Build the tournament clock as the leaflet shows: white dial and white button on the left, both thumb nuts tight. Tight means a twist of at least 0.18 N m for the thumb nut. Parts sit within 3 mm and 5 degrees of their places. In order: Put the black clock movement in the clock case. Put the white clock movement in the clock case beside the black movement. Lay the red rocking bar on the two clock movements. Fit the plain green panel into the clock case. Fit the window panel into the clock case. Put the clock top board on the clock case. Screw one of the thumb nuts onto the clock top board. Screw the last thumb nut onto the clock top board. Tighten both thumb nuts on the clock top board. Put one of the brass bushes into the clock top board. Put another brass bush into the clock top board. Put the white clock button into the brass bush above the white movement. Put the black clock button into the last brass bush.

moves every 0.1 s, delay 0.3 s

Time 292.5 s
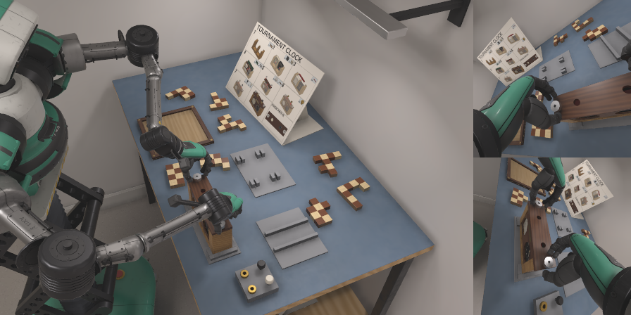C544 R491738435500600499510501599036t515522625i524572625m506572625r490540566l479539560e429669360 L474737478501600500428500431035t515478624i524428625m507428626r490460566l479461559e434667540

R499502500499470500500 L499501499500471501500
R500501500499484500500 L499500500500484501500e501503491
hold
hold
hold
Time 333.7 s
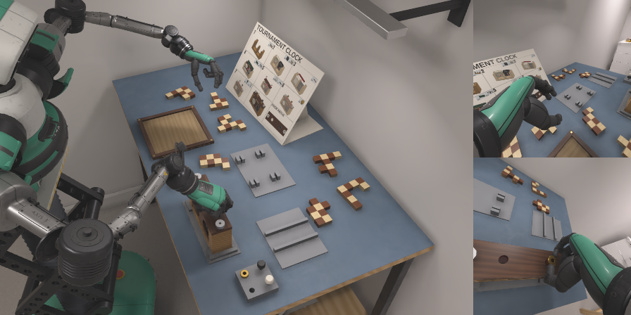C544 R486740446501600501600499497009t518530606i518563607m506545563r490543556l478542551e433670367 L478720569520578440403526502041t514481625i524425626m506426625r490460566l479461559e367664588

hold
hold
hold
hold
hold
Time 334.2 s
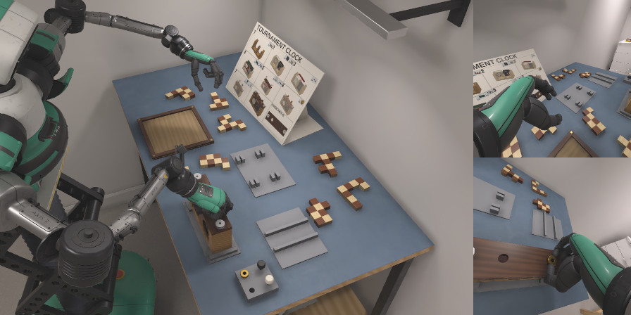C544 R486742446501600501600499497009t518530606i518563607m506545563r490543556l478542551e433672367 L478720569520578440403526502041t514481625i524425626m506426625r490460566l479461559e367664588

R500502500
R500504500
hold
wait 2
Rt500501499i500497499
Rt500499500i500499500
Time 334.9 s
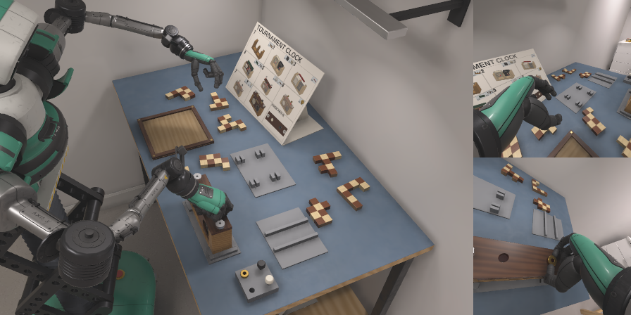C544 R486743446501600501600499497009t518530606i518563607m506545563r490543556l478542551e433672367 L478720569520578440403526502041t514481625i524425626m506426625r490460566l479461559e367664588

Ri500501500
Rt500498500i500502500
Rt500498500i500502499
Rt500497500i500503500
Rt499495500i499505500m500499504r500498503l500499501
Rm500500506r500497504l501497503
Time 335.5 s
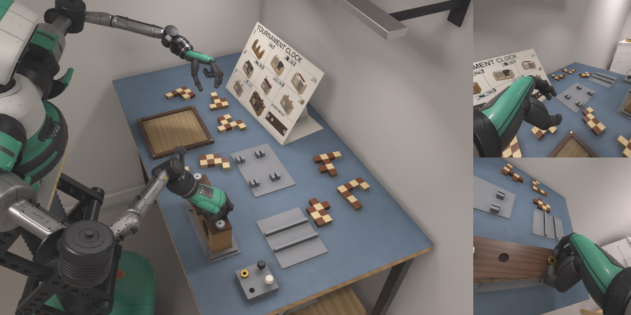C544 R486743446501600501600499497012t518528606i518565608m506545563r490543556l478542551e433672367 L478720569520578440403526502041t514481625i524425626m506426625r490460566l479461559e367664588

Rm500500506r500498506l501498505
Ri500501500m500500506
Rm500499505l500500502
Rr500500502l500500502
Rr500500502
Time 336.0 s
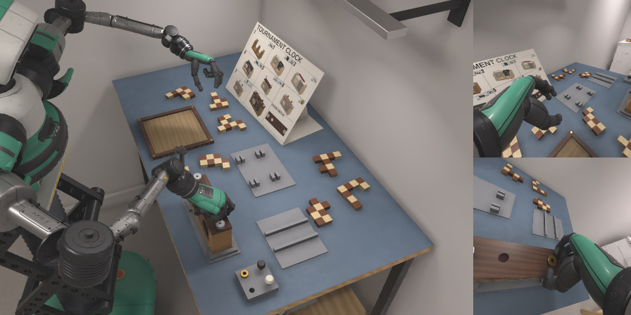C544 R486743446501600501600499497020t517523606i517570608m506544570r490540561l479539555e433672367 L478720569520578440403526502041t514481625i524425626m506426625r490460566l479461559e367664588

Rr500500502
R500495500r500500502l501500502
R500488500r500500502e501491500
R501480498500502500500
R502475495500504500500
R505478489500507500500
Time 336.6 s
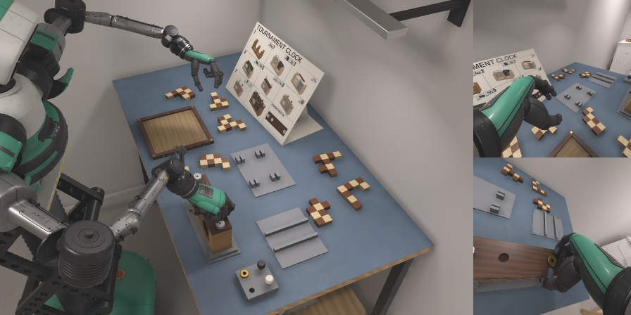C544 R486742446501600501600499497019t517523606i517571608m506543574r490540565l479539558e433672367 L478720569520578440403526502041t514481625i524425626m506426625r490460566l479461559e367664588

R510488482500513500500
R513497477499517501500
R515501476500518501500
R515500477500518500500
R514500476499519500500e501498501
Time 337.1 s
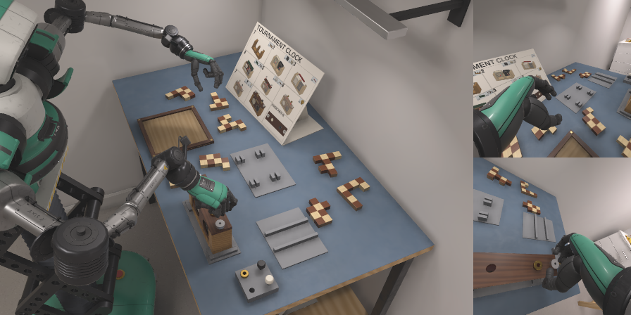C544 R488733441502600501599499485019t517523606i517571608m506543574r490540566l479539560e432667365 L478720569520578440403526502041t514481625i524425626m506426625r490460566l479461559e368664588

R514500476499519500500e502497503
R514499476500518500500
R514500476500518500500
R514501475500518501500
R514508477499517500500
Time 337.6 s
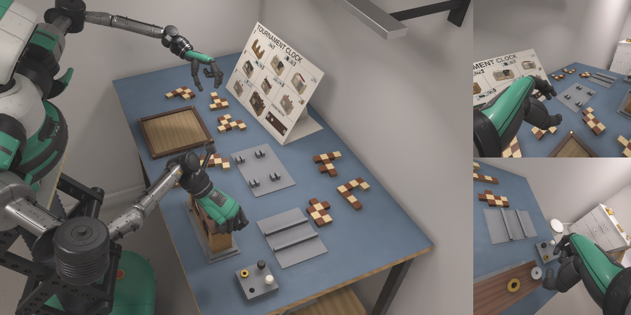C544 R496733428501600500588499453019t517523606i517571608m506543574r490540566l479539560e433667366 L478720569520578440403526502041t514481625i524425626m506426625r490460566l479461559e368664588

R512522479499516500500
R510535483500513500500
R507542487500509500500e504516511
R504540492499505500500
R502531495499503499500
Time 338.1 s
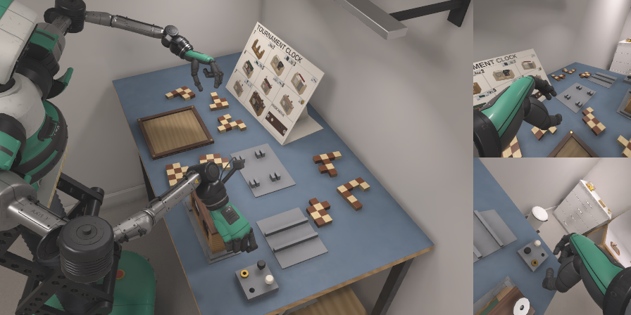C544 R504737416500600500568500427019t517523606i517571608m506543574r490540566l479539560e434670368 L478720569520578440403526502041t514481625i524425626m506426625r490460566l479461559e368664588

R501518498500502499500
R500507499
hold
hold
hold
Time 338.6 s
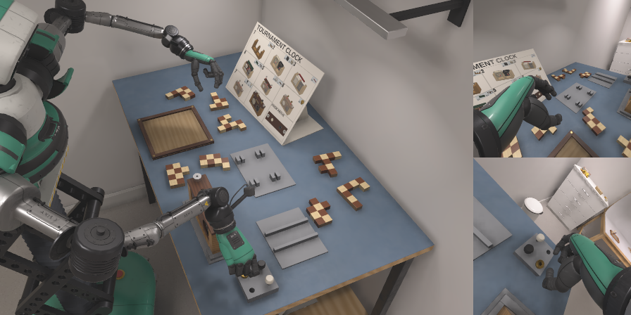C544 R506755412500600499560500420019t517523606i517571608m506543574r490540566l479539560e435678373 L478720569520578441403526502041t514481625i524425626m506426625r490460566l479461559e367664588

hold
R502509501
R503519502
R502523502
R501521501
R500517500
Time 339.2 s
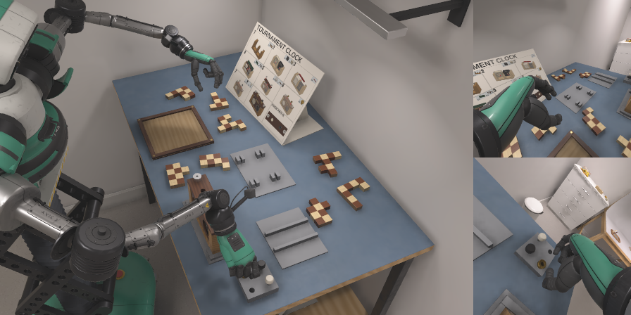C544 R507758412500600500560500420019t517523606i517571608m506543574r490540566l479539560e435679374 L478720569520578440403526502041t514481625i524425626m506426625r490460566l479461559e368664588

R500513499
R500507500
hold
hold
Rt501505500i501496500
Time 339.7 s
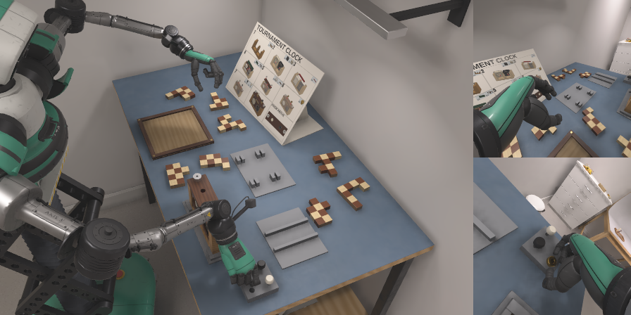C544 R507768412500600500560500420019t517523606i517570607m506543574r490540566l479539560e435684377 L478720569520578440403526502041t514481625i524425626m506426625r490460566l479461559e368664588

R500500500e501496500
Ri500496500
Ri500496501
Rt500501500i500496500
Rt500502500i501496500
Rt500503500i501495500
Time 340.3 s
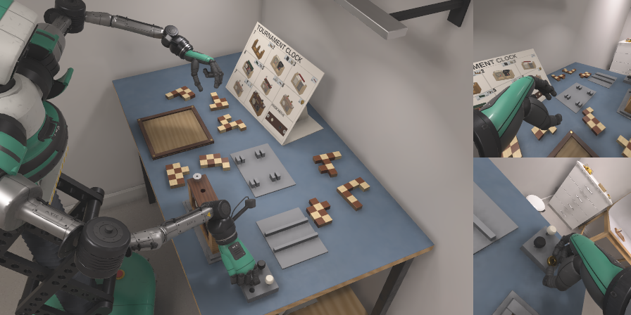C544 R507768412500600500560500420013t517527606i518567607m506543574r490540566l479539560e436683378 L478720569520578440403526502041t514481625i524425626m506426625r490460566l479461559e368664588

Rt500500499i500499500
R500499500t500502499i500498499m500500498r500500498l500500498
R499496500t500504498i500497498m500500497r500500497l500500497
R500490500t501505498i501495498m500500497r500500497l501500497
R500485500m500500497r500500497l501501497
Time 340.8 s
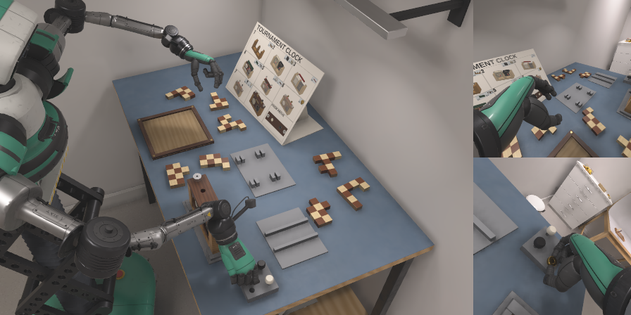C544 R507767412500600500560500420010t517528607i518563608m506543574r490540566l479539560e436683378 L478720569520578440403526502041t514481625i524425626m506426625r490460566l479461559e368664588

R500480501501500500500t500504499m500500497r500500497
R499469503501499500500m500500497r500500497l500500498
R497459505500498500500m500500497r500500497l500500498
R496454508500497500500e500478490
R495452510500495501500m500500497r500501497l500501498e500476491
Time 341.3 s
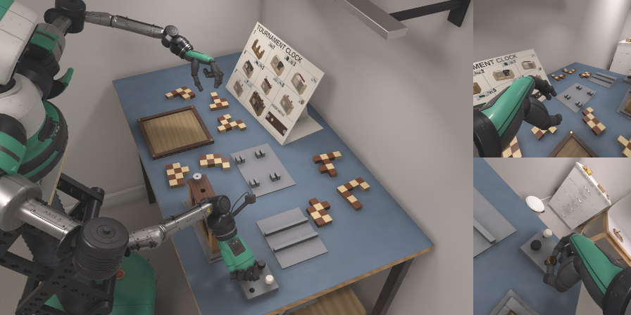C544 R507762413500600500560500420009t518530606i518563608m506543569r490540562l479540555e436681376 L478720569520578440403526502041t514481625i524425626m506426625r490460566l479461559e367664588

R493452513500494501500e500478493
R490457519500492501500
R485471527500487500500m500501498r500501499l500501499
R481486534500484500500
R480495538500483501500
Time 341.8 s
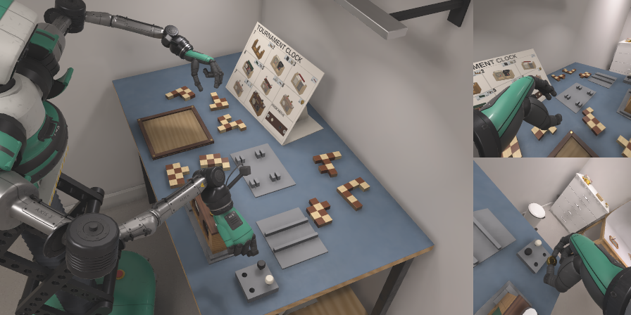C544 R505738417500600500566500425009t518530607i518563608m506543565r490541557l479540552e435670370 L478720569520578440403526502041t514481625i524425626m506426625r490460566l479461559e368664588

R480499539500482500500m500501499r499501499e505497509
R480501539500482500500
R479502539500482500500
R479503538500482501500
R480505538501482500500
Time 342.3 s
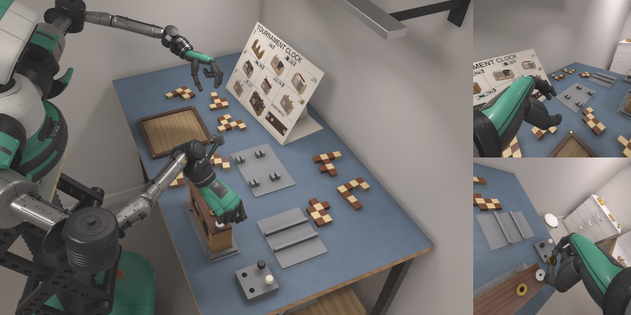C544 R495730435500600500584500446009t518530607i518563608m506545563r490542557l478541551e436667372 L478720569520578440403526502041t514481625i524425626m506426625r490460566l479461559e368664588

R480505538501482500500e506500515
R479506537500483500500
R481506534500484500500
R484508529501486500500
R491512518501492500500
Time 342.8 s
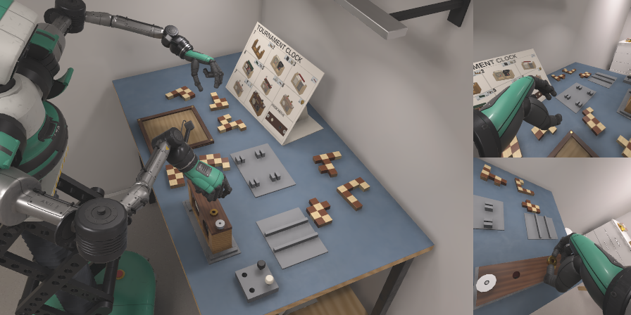C544 R484732455500600500597500477009t518530607i518563608m506545562r490542556l478542551e439668378 L478720569520578440403526502041t514481625i524425626m506426625r490460566l479461559e368664588

R497515506500497500500
R499511501
hold
hold
R500499499
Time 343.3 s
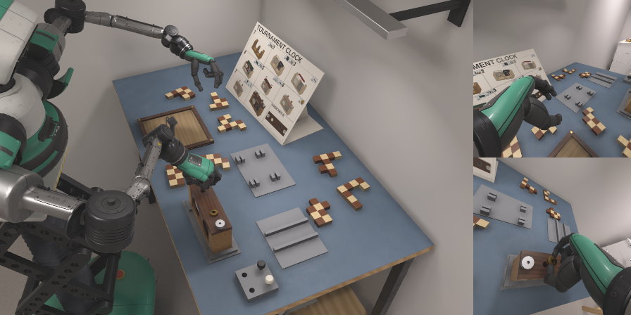C544 R477737468500600500600500497009t518530607i518563608m506545562r490542556l478542551e441671384 L478720569520578440403526502041t514481625i524425626m506426625r490460566l479461559e367664588

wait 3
R500502499
R500505498499500500500
R499506498
R499505500499500499500
R500504500
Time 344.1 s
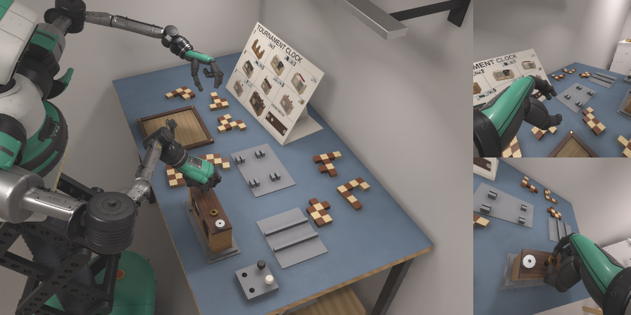C544 R477739467500600500600500497009t518530607i518563608m506545562r490542556l478542551e441672384 L478720569520578440403526502041t514481625i524425626m506426625r490460566l479461559e367664588

R500503500e501498502
R500502500
hold
hold
hold
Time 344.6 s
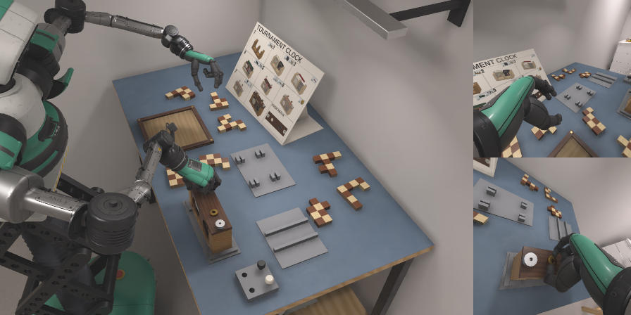C544 R477741467501600499600499497009t518530607i518563608m506545562r490542556l478542551e441673385 L478720569520578440403526502041t514481625i524425626m506426625r490460566l479461559e367664588

hold
R500502500
R500504500
R500503500
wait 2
R500500500t501502499i500497499
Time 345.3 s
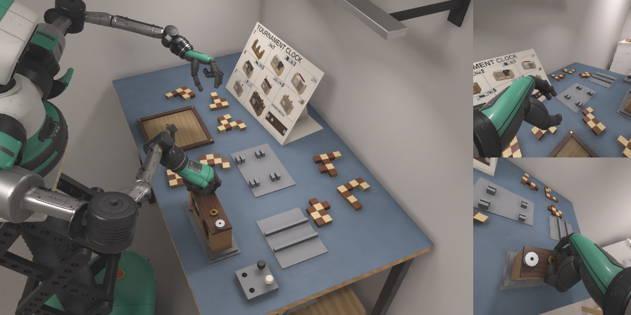C544 R477743467501600498600499497009t518530607i518563608m506545562r490542556l478542551e441673385 L478720569520578440403526502041t514481625i524425626m506426625r490460566l479461559e367664588

Rt500499500i500499500
Ri500501500
Rt499498500i500502500
Rt500498500i500503500
Rt500497500i500503500
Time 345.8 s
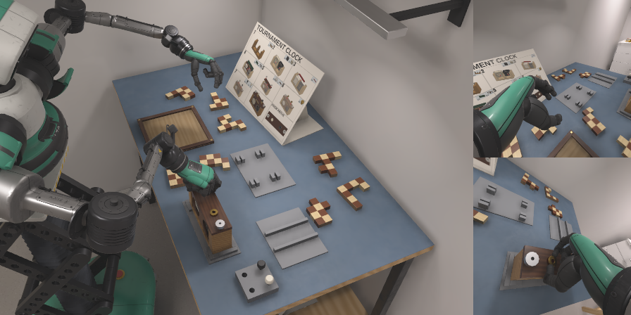C544 R477743467501600499600499497011t518529607i518564608m506545562r490542556l478542551e441673385 L478720569520578440403526502041t514481625i524425626m506426625r490460566l479461559e367664588

Rt499494500i499506500m500499504r500500503l500499502
Rt499496500m500498507r500499504l501498505
Rm500499508r501497504l500499504
Rm500500507r500499505
Rm500500505r500499505l500500502
hold
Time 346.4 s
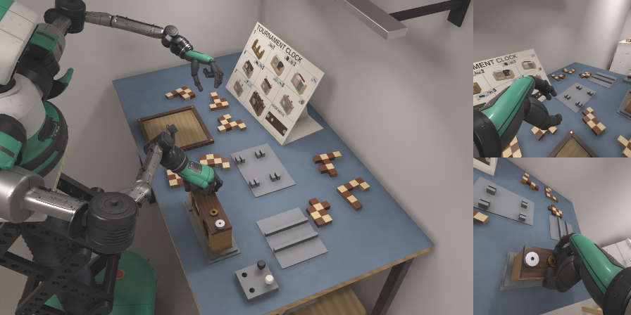C544 R477743467501600499600499497019t517523607i517570608m506544566r490542559l478540553e441673385 L478720569520578440403526502041t514481625i524425626m506426625r490460566l479461559e367664588

hold
R500499500r500500501l500500502
R500496500r500500501
R500491500
R500486500l501500501
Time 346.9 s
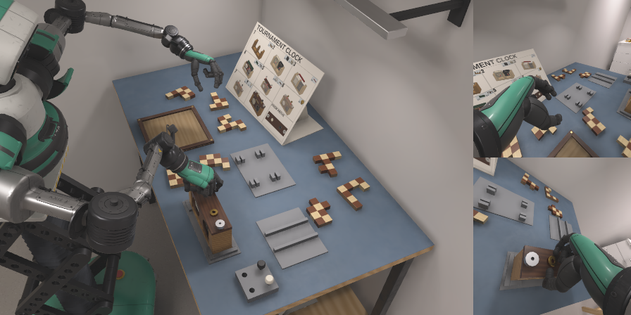C544 R477743467501600499600499497020t517523607i517571608m506543574r490540565l478540557e441673385 L478720569520578440403526502041t514481625i524425626m506426625r490460566l479461559e367664588

R500482500
R500482500l501499501
R500484500
R500488500
hold
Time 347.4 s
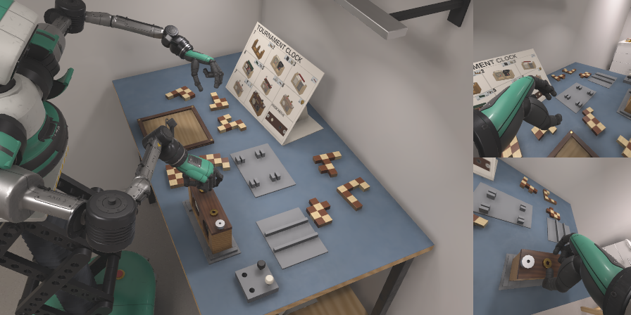C544 R477737467501600499600499497020t517523607i517571608m506543574r490540566l479540559e441671385 L478720569520578440403526502041t514481625i524425626m506426625r490460566l479461559e367664588

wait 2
Rt500500501i500501502m500500501
Rt501495508i500508510m499501512
Rt502483516i501521516m499510532
Rt499473515i503529513m499538546
Rt500472507i506523505m501559536
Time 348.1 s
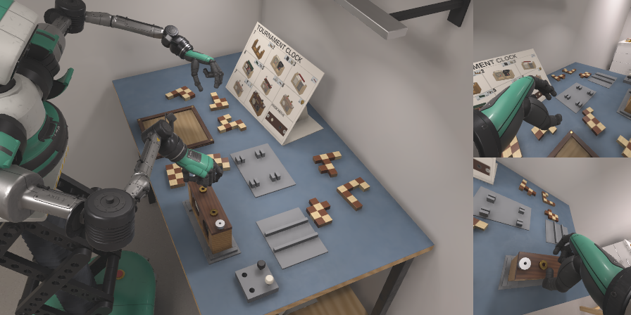C544 R477733467501600498600499497020t517523607i517571608m506543574r490540566l479539560e441669384 L478720569520578440403526502041t514481625i524425626m506426625r490460566l479461559e367664588

Rt499482501i505509501m501551517
Rt498492499i504504499
Rt498497499m500509499
Rm500503500
Re499505499
